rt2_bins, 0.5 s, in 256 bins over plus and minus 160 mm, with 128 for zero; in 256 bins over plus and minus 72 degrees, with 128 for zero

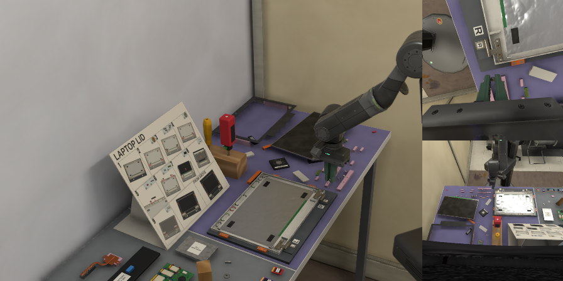R 404 215 63, 0 0 -100, 86 51 0, 8. Base. Camera -906 1014 1142, 82 -25 -52, -33 -94 -7

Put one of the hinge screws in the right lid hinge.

0 126 158 113 129 128 139 242 128 128 128
